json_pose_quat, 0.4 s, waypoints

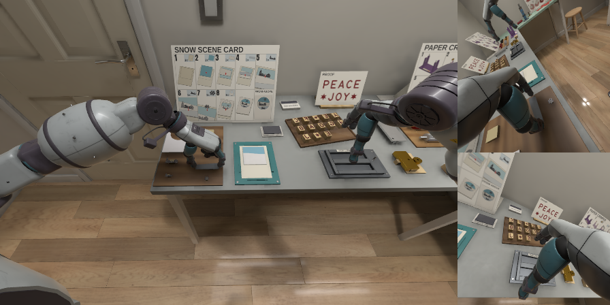R 680 -217 156, 0 0 -100, 100 0 0, 119, tips 21 -14 152, 30 130 154, 6 130 155. L 550 201 43, -1 0 -100, -30 95 0, 45, tips 21 -13 153, 22 -103 154, 9 -54 92. Base. Head 17 51. Camera 213 22 556, 61 18 -77, 29 -96 0
{"right": {"position": [0.680, -0.217, 0.156], "rotation": [0.000, 0.707, 0.707, 0.000], "gripper": 0.119, "thumb": [0.021, -0.014, 0.152], "index": [0.030, 0.130, 0.154], "middle": [0.006, 0.130, 0.155]}, "left": {"position": [0.550, 0.201, 0.043], "rotation": [0.005, 0.154, -0.988, -0.001], "gripper": 0.045, "thumb": [0.021, -0.013, 0.153], "index": [0.022, -0.103, 0.154], "middle": [0.009, -0.054, 0.092]}, "base": [0.000, 0.000, 0.000], "head": [0.291, 0.882]}

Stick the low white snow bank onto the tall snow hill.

{"left": {"position": [0.550, 0.201, 0.035], "rotation": [0.005, 0.154, -0.988, 0.003], "middle": [0.008, -0.055, 0.092]}}
